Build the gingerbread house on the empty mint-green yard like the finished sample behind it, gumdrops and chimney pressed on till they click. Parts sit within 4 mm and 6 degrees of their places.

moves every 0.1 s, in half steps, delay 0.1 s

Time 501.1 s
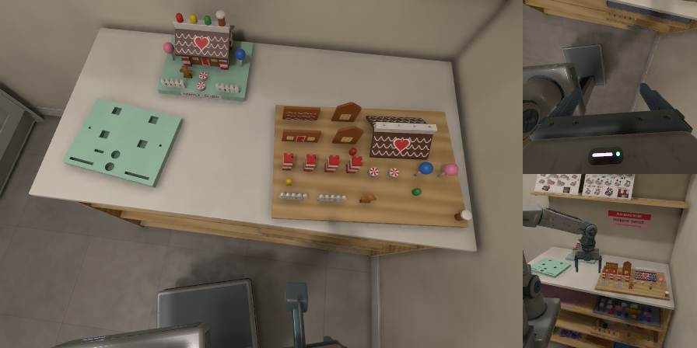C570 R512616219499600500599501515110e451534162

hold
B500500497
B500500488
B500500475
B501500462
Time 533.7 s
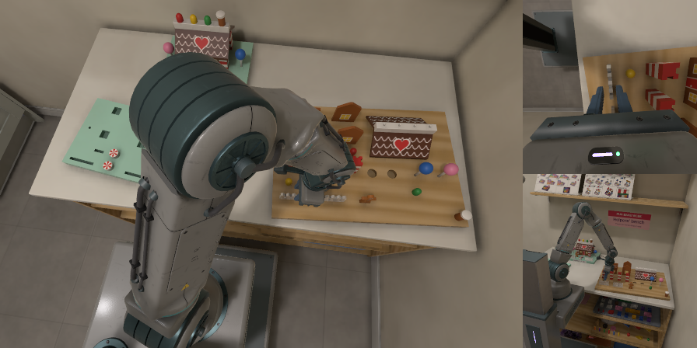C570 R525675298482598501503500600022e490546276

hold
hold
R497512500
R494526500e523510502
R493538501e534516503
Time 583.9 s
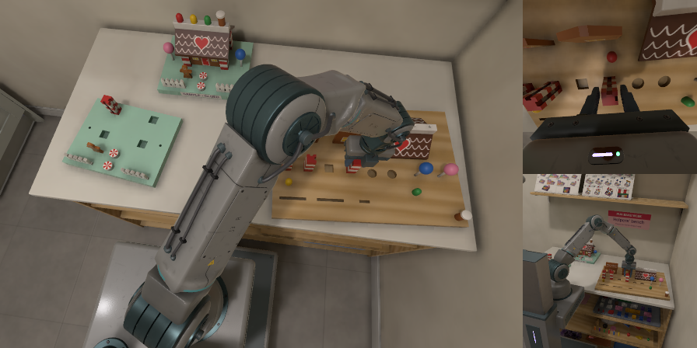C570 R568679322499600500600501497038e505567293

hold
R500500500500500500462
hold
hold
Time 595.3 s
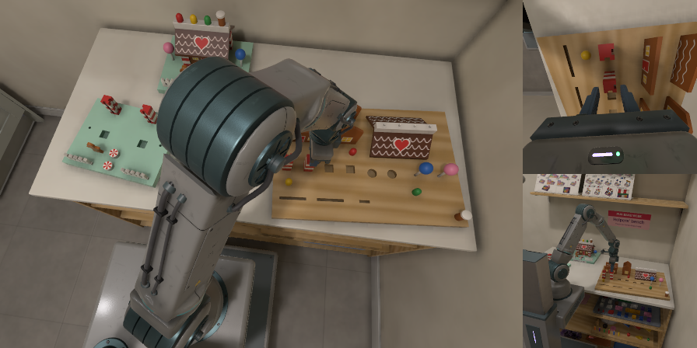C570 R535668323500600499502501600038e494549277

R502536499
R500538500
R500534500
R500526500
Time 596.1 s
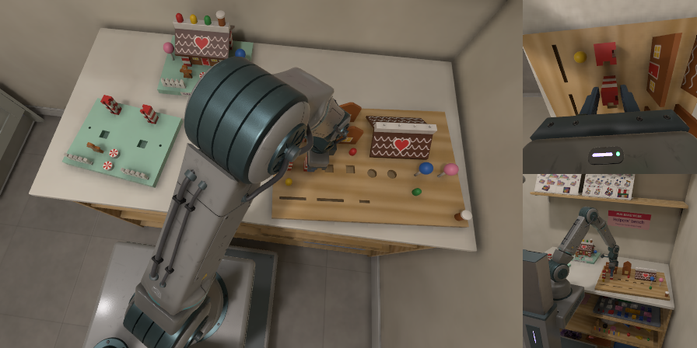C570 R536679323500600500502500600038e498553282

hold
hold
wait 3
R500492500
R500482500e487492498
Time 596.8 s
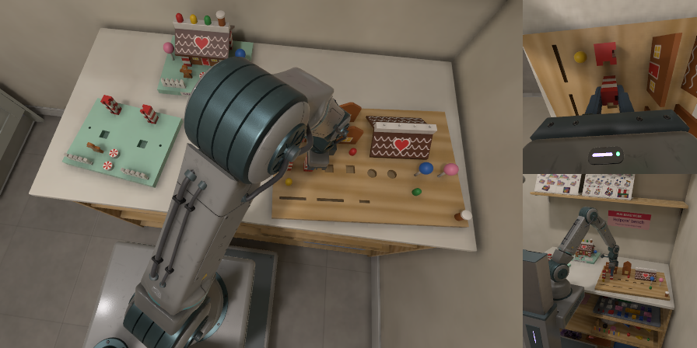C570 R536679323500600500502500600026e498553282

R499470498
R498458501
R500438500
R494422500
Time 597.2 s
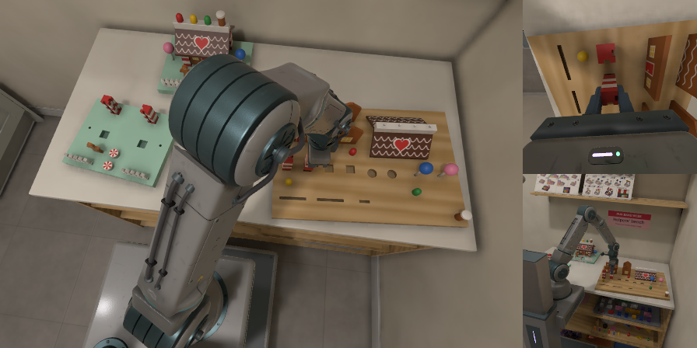C570 R535673323500600500502500600026e495550280

R471414504500502500500
R444420509
R417448514498504501500
R398480517498504501500
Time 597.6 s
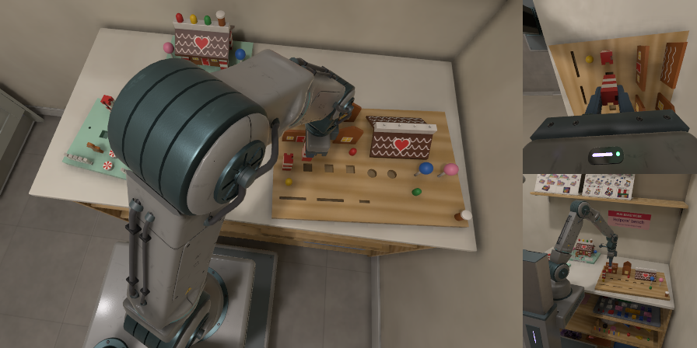C570 R530656324500600500503500600026e486543271

R391500517498504501500
R390504516500504500500
R390506516500504500500
R389506519500504500500
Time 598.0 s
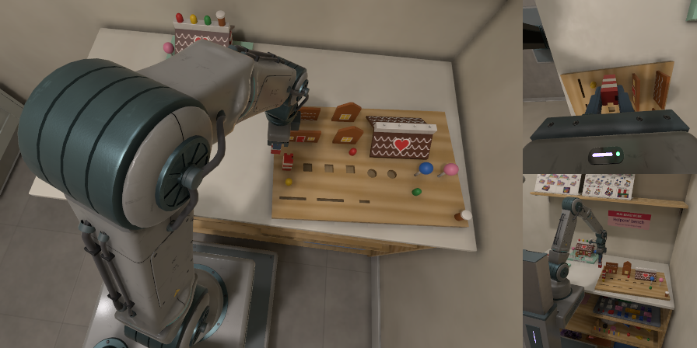C570 R507654327500600499506500600026e477539268

R389508519501504502500
R390508516501504502500
R390506516500504500500
R390506516498504501500
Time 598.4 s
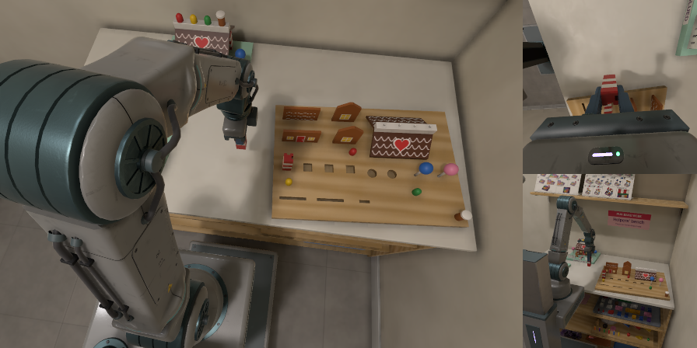C570 R484656331500600500509500600026e469538268

R388506517498504501500
R391506517501504502500
R391506517501504502500
R390506516500506500500
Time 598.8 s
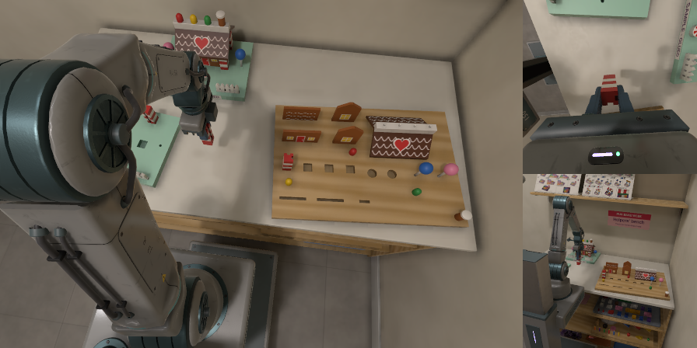C570 R460657334501600500512500599026e461539271

R390506516e450514519
R388506517500504500500
R389506519501504502500
R391508517501504502500
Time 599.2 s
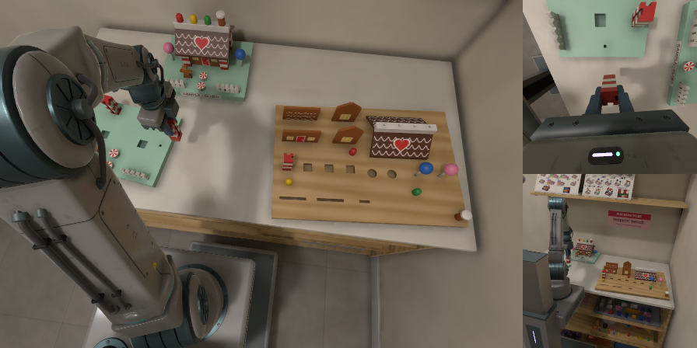C570 R436658338501600500516500599026e451542275

R392508516500504500500
R390506516500504500500
R390506516501504502500
R390506516501504502500
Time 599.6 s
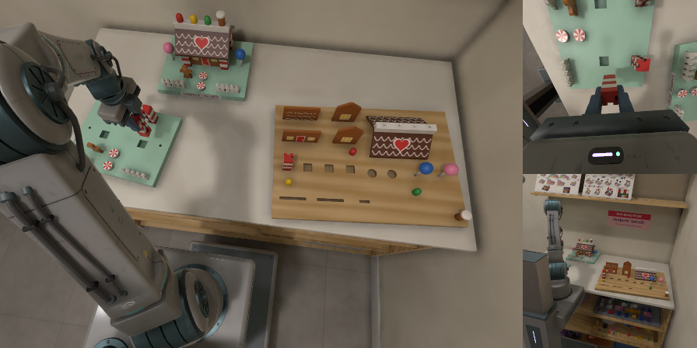C570 R413660342501600500519500598026e441547280

R391508517500504500500
R391510517500504500500
R400520515501504502500
R411532513501504502500
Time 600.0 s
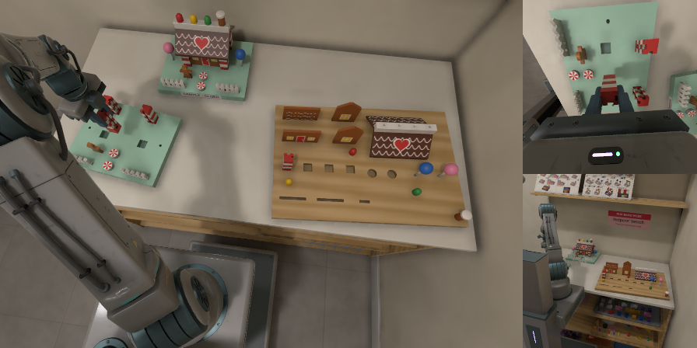C570 R389661345501600500522500598026e429555285

R440542510
R470544505e469532513
R491532502
R498518501
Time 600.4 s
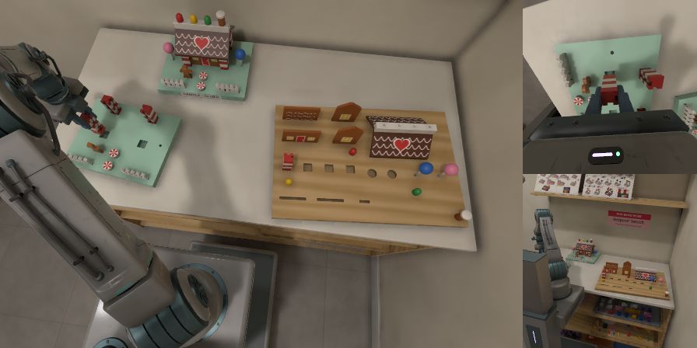C570 R375669348501600500524500597026e420564289

R502510499
R502504499
hold
hold
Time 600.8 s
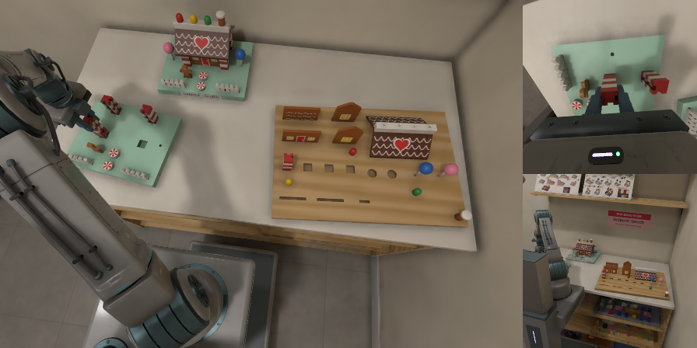C570 R375672348500600500524500597026e419565290

hold
R502504499
R503510500497500500500
R503514500
R502516499500500500500
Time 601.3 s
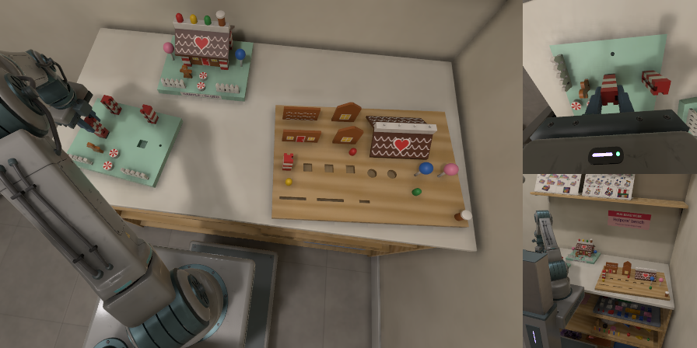C570 R376674348501600499524501597026e419566290

R500518497
R500520500
R500516500
R500510500
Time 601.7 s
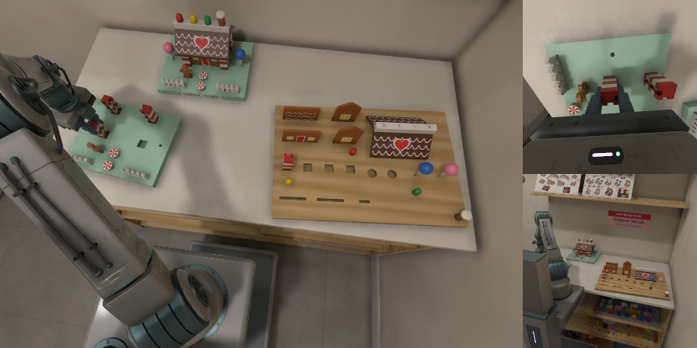C570 R376678348501600500524500597026e418567291

hold
hold
R500502500500500500512
hold
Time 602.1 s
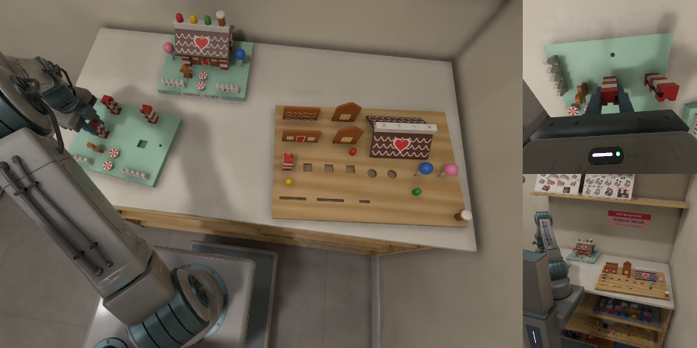C570 R376678348501600499524500597026e418568292

hold
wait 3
R500490500
R500480500
R500466500
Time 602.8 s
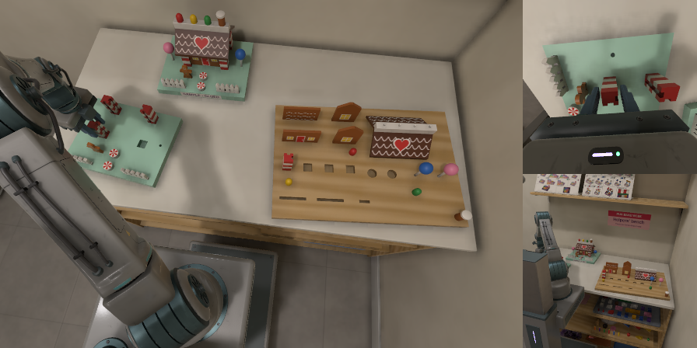C570 R376678348501600499524500597038e418568292

R504456499
R521448497
R544446493500498500500
R572456488500496500500
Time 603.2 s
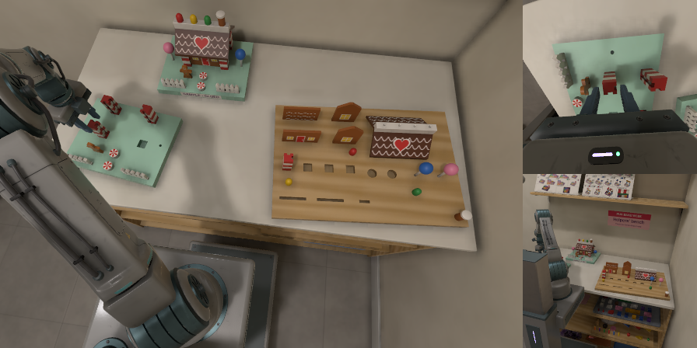C570 R377669347501600500524500597038e421563289

R592470484500496500500
R605484484500496500500
R606492482500496500500
R606496482499496498500
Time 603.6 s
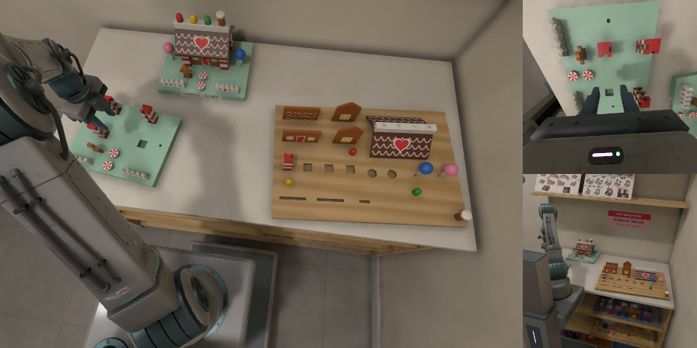C570 R395662344500600500521500598038e432553284

R606500482499496498500
R606502482500496500500e544476481
R606502482500496500500
R603502482499494498500
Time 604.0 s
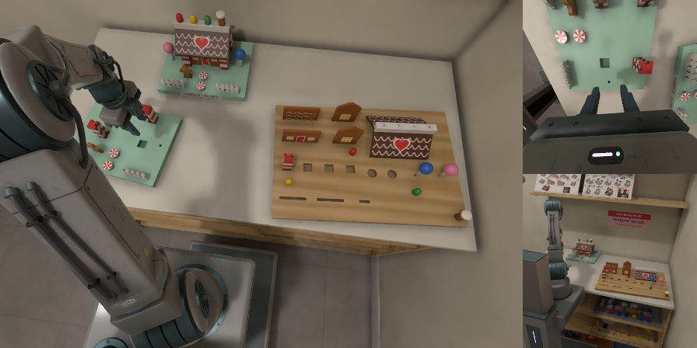C570 R418662340500600500518500598038e443546280

R605502484
R606502482500496500500
R606502482500496500500
R605502481500496500500
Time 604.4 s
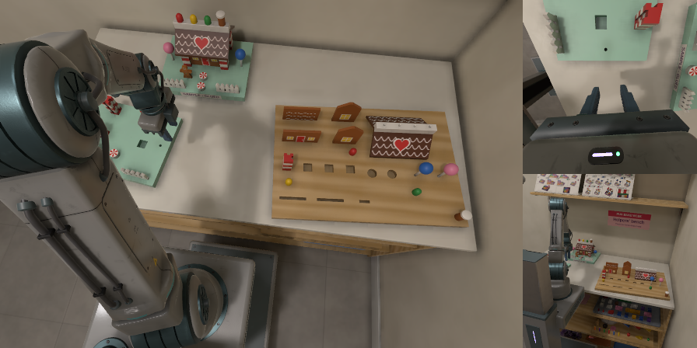C570 R440663337500600500514500599038e453543276

R605502484500496500500
R606502482500494500500
R606502482
R605502484499496498500
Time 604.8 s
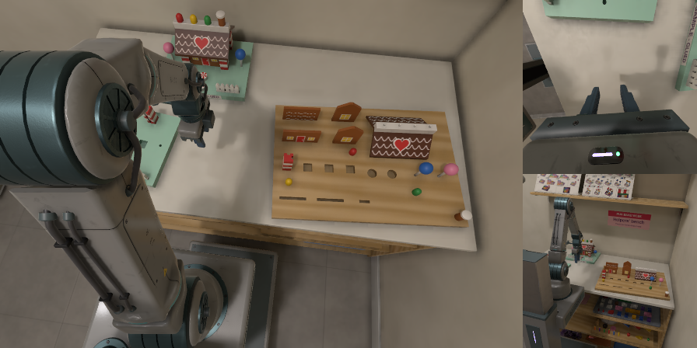C570 R463663333500600500511500599038e463541274

R603504482499496498500
R606504482500496500500e534502497
R606502482500496500500e536502498
R606502482502496499500
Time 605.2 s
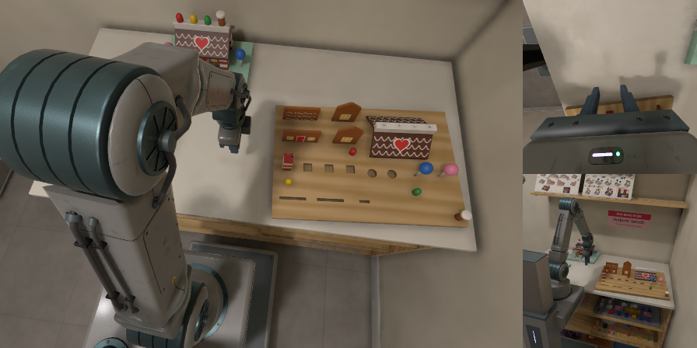C570 R485664329500600499508501600038e471541273

R603504482502496499500
R599506483500496500500
R592508484499496498500
R575510489499496498500
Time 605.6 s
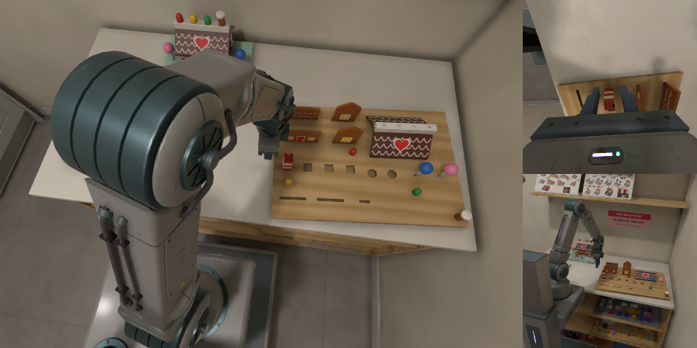C570 R507665325499600500505500600038e481542273

R553510491
R526512496
R507512499
R500510500
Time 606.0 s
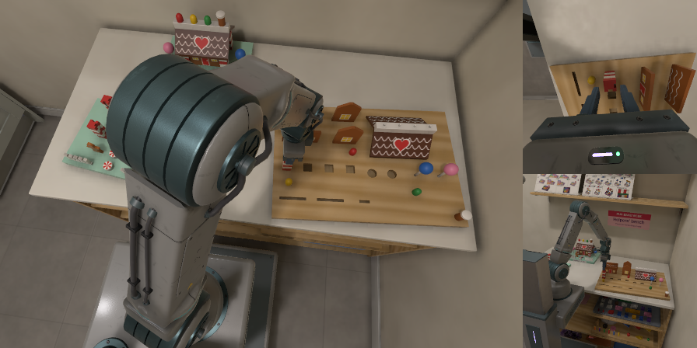C570 R519667323500600499503501600038e487544274

R500506500
hold
hold
hold
R500512500
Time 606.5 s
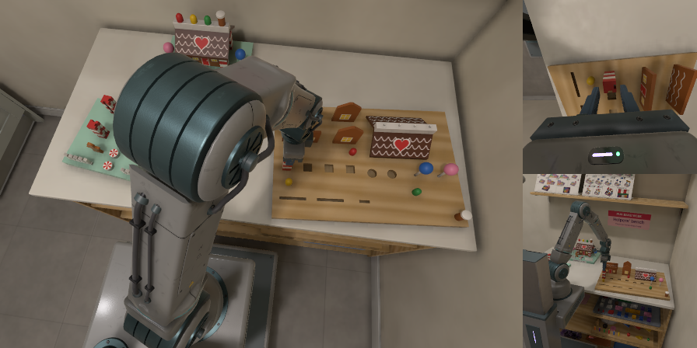C570 R519669323500600499503501600038e488545275

R500524500
R500534500
R500538500
R500534500
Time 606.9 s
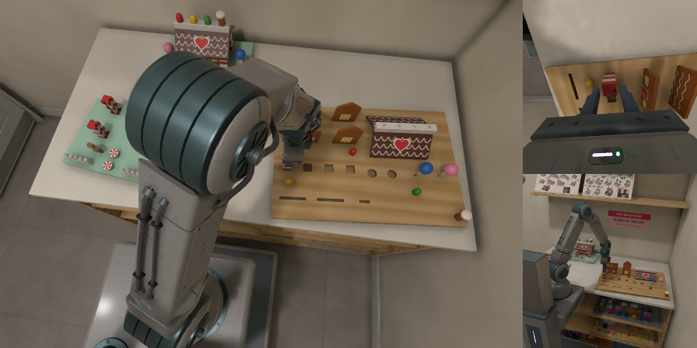C570 R519673323500600499503501600038e489547277

R500526500
R500514500
R500506500
R500502500
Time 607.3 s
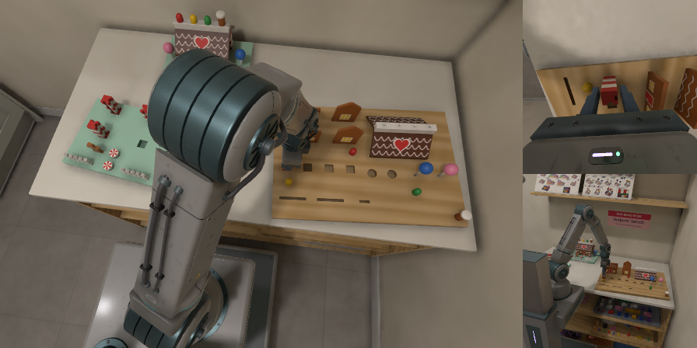C570 R519679323500600499503501600038e491550280

hold
R502500499500500500462
hold
R500500500
